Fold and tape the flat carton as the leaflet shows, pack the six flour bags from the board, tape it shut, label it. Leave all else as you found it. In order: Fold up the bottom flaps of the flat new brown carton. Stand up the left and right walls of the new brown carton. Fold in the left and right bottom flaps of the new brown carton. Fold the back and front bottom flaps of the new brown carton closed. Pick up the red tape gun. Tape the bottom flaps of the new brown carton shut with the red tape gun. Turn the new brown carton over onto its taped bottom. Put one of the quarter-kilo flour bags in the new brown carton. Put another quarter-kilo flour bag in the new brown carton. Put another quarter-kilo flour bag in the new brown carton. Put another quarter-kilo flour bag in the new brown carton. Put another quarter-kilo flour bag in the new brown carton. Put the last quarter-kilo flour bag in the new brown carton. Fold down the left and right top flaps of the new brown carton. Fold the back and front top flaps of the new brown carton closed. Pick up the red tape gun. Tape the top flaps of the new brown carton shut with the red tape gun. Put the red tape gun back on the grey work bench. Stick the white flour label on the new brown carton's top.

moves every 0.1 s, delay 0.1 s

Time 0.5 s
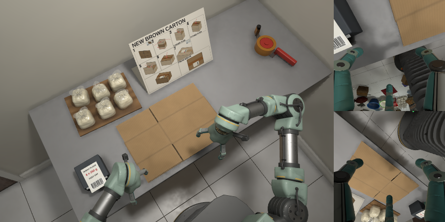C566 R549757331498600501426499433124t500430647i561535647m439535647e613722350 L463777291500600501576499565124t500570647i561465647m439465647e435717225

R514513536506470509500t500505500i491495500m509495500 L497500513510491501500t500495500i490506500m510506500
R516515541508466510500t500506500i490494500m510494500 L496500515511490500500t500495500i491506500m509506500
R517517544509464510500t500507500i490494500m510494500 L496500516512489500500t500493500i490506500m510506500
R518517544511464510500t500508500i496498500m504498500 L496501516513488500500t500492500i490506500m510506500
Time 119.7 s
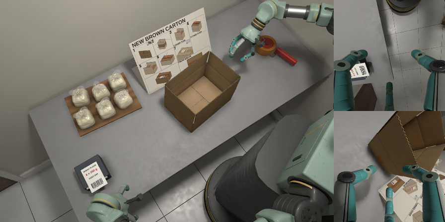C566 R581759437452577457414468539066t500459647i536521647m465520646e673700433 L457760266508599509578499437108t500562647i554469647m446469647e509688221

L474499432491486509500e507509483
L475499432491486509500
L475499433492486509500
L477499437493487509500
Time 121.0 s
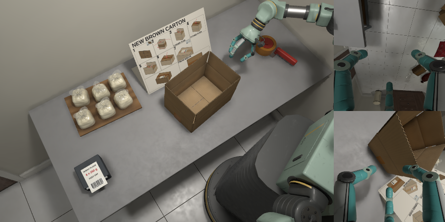C566 R581758437452577457414468539066t500459647i536521647m465520646e673700433 L440760225489599492592507462108t500562647i554469647m446469647e514693210

hold
hold
L502498502
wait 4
B500501498
B502506488
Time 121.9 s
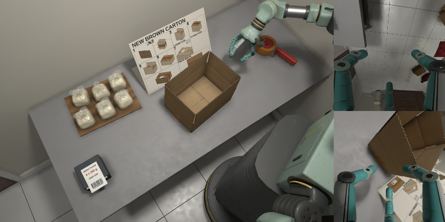C566 R581758437452577457414468539066t500459647i536521647m465520646e673700433 L440760225489599492592507462108t500562647i554469647m446469647e514693210

L502499500 B504514472
B506522456
B508528443
B510532434
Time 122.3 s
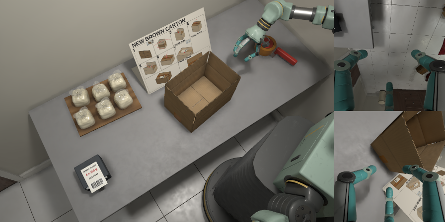C566 R588759438449576461417468545066t500459647i536521647m465520646e678700427 L432759237488599492589507456108t500562647i554469647m446469647e504693216

B511535428
B512535427
B511533431
B510530439
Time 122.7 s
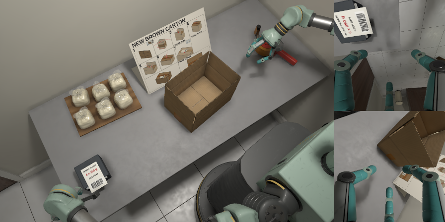C566 R604758435443577472427468561066t500459647i536521647m465520646e691700407 L411760270487599495579507439108t500562647i554469647m446469647e479693235

B507525450
B505517463
B503509480
B501505489
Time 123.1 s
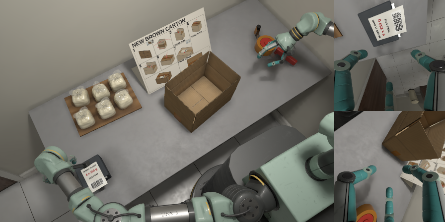C566 R616758432439577481437468571066t500459647i536521647m465520646e699700391 L401761297487599497569507428108t500562647i554469647m446469647e462693253

B499508484
B498516469
B498525453
B498532441
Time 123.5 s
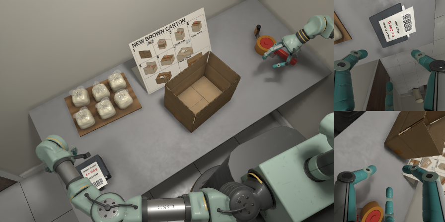C566 R623759430438576484441468574066t500459647i536521647m465520646e701700384 L400759307486599497565507424108t500562647i554469647m446469647e458693259

B498536432
B498538428
B498538427
B498535432
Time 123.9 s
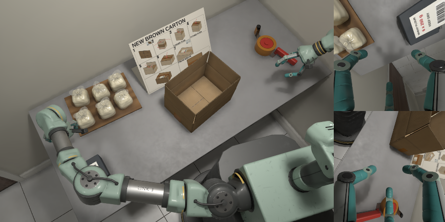C566 R636758417436577496456468584066t500459647i536521647m465520646e706700358 L395760338486599500550507413108t500562647i554469647m446469647e444693280

B498530440
B498524452
B498517467
B499508484
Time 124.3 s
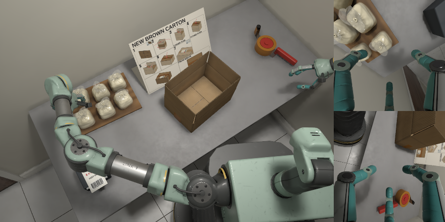C566 R648758403436577507472468590066t500459647i536521647m465520646e707700332 L397760367487599502534507406108t500562647i554469647m446469647e435693302

hold
hold
hold
hold
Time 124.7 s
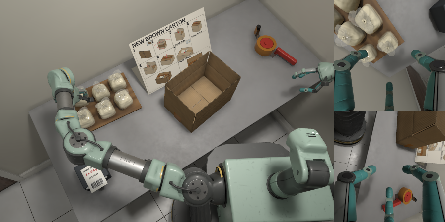C566 R651758401436577509474468591066t500459647i536521647m465520646e707700328 L398760372486599503531507405108t500562647i554469647m446469647e434693306

hold
hold
hold
hold
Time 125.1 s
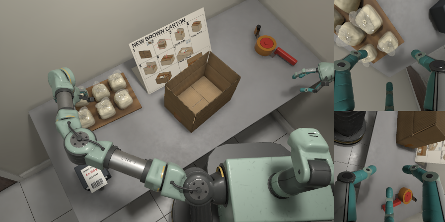C566 R650758401437577509474468591066t500459647i536521647m465520646e707700328 L398760372486599503531507405108t500562647i554469647m446469647e434693305

hold
L502498500
L503498501
L503498502
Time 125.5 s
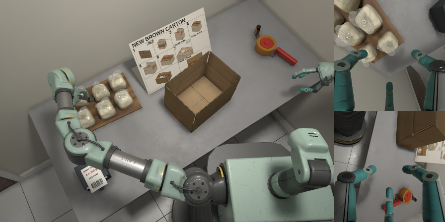C566 R650758401436577509474468591066t500459647i536521647m465520646e707700328 L398760372486599503531507405108t500562647i554469647m446469647e434693305

L504497503500501500500
L504497503
L504497502
L504498501
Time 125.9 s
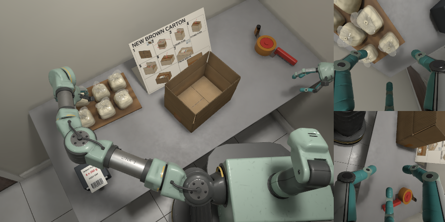C566 R650758401437577509474468591066t500459647i536521647m465520646e707700328 L399760373487599503530507405108t500562647i554469647m446469647e434693306

hold
hold
hold
hold
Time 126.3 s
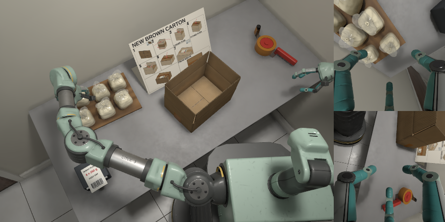C566 R650758401436577509474468591066t500459647i536521647m465520646e707700328 L399760374487599503530507405108t500562647i554469647m446469647e434693307

L500504499500501500500
L499511498500502500500
L498524497500504500500
L496535497500506500500
L495546496500507500500
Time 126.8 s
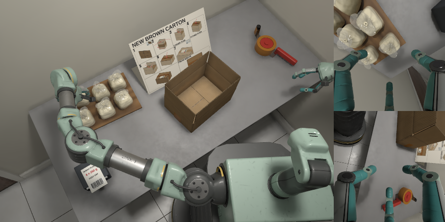C566 R650758401436577509474468591066t500459647i536521647m465520646e707700328 L399763374487599503528507404108t500562647i554469647m446469647e434694307

L495552496500507500500
L496552496501506500500
L498548497501505500500
L499541497
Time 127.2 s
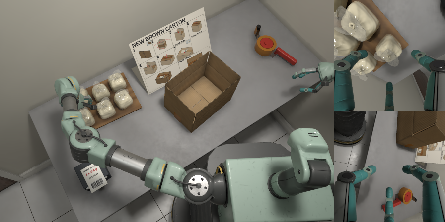C566 R650758401437577509474468591066t500459647i536521647m465520646e707700328 L397778373487599503522506403108t500562647i554469647m446469647e435700309

L500535498
L501528499
L501523499
L501516499
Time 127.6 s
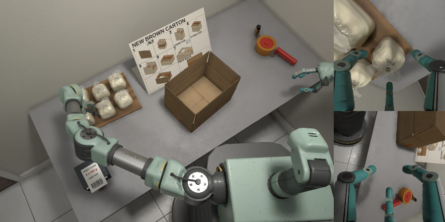C566 R650758401437577509474468591066t500459647i536521647m465520646e707700328 L397790373487599504519507402108t500562647i554469647m446469647e436706312

L501511499
hold
hold
hold
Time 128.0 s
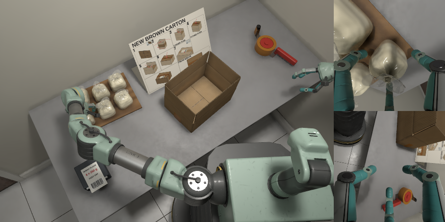C566 R650758401436577509474468591066t500459647i536521647m465520646e707700328 L397795373487599504519507402108t500562647i554469647m446469647e437709313

Lt500496500i496502500m503501500
Lt500488500i490506500m510505500
Li490506500
Li490506500m510506500
Lt500496500i490506500m510506500
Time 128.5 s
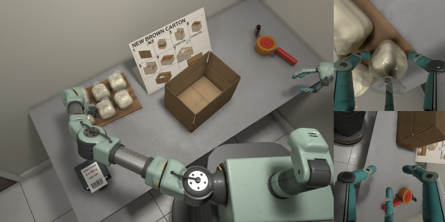C566 R650758401436577509474468591066t500459647i536521647m465520646e707700328 L397795373487599505519507402091t500553647i546474647m453473647e437709313

Lt500497500i490506500m510506500
Lt500495500i489506500m510506500
Lt500489500i500499500m511506500
Lt500488499m511506499
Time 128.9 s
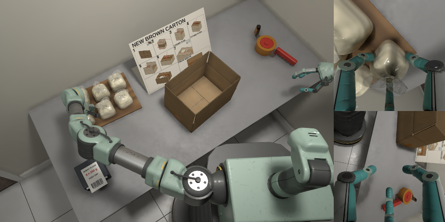C566 R650758401436577509474468591066t500459647i536521647m465520646e707700328 L397795373487599505519507402077t500548647i540478647m460478647e437709314

Lt500487499i501499499m501500499
Lt500497499i495503499m504502498
Lt500495498i489507498m509506497
L501498499t500492498i485509498m515510497
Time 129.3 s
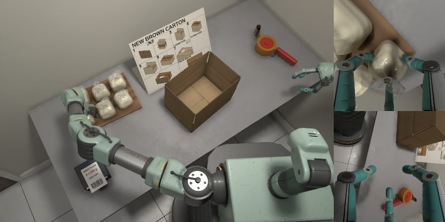C566 R650758401436577509474468591066t500459647i536521647m465520646e707700328 L397795372487599505519507402072t500541647i542475647m463478647e437709313

Lt500490498i486509498m514509497
Lt500490498i487508498
Lt500490498i488508498m512506497
Lt500490498i488507498m512506497
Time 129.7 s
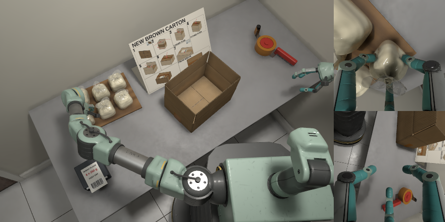C566 R650758401437577509474468591066t500459647i536521647m465520646e707700328 L397796373487599505519507402062t500539647i537479647m469482646e437709313

Lt500490498i488507497
Lt500490498i488507497m512506497
Li488507497
Lt500490498i488507497m512506496
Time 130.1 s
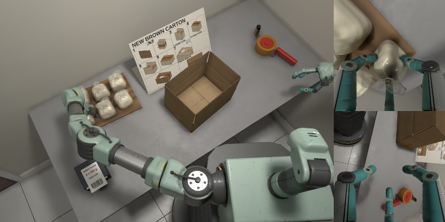C566 R650758401437577509474468591066t500459647i536521647m465520646e707700328 L397796373487599505519507402059t500537646i535480646m470483646e437709313

Li487507497
Lm512507496
hold
hold
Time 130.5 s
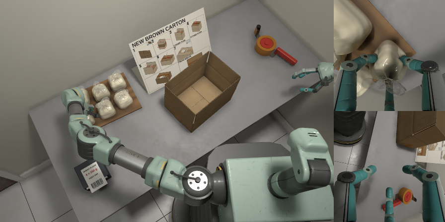C566 R650758401437577509474468591066t500459647i536521647m465520646e707700328 L397796373487599505519507402057t500536646i534480646m471484646e437709313

L501496499
Lt500490497
hold
hold
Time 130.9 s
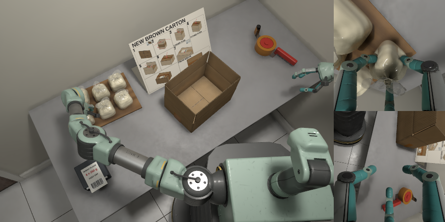C566 R650758401437577509474468591066t500459647i536521647m465520646e707700328 L397795373487599505519507402056t500535646i534480646m471484646e437709313

Lt500491498
hold
L502496499
L502494499
L503488499m512506496
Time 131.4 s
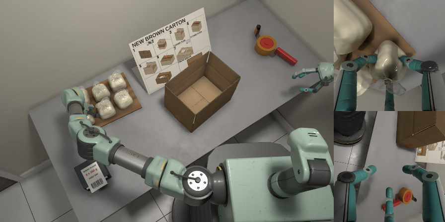C566 R650758401437577509474468591066t500459647i536521647m465520646e707700328 L397795373487599505519507402055t500535646i534480646m471484646e437709313

L503480500
L503471500
L503461500
L503451500
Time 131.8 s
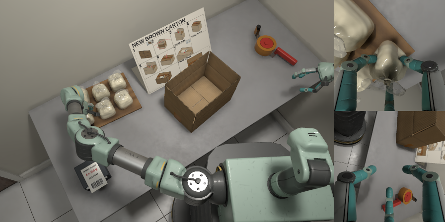C566 R650758401437577509474468591066t500459647i536521647m465520646e707700328 L397791373487599505519507402055t500535646i534480646m472484646e436706312

L502443500
L503439500500501500500e498474493
L504438499499503501500e498475494
L507441499498509501500e499476496
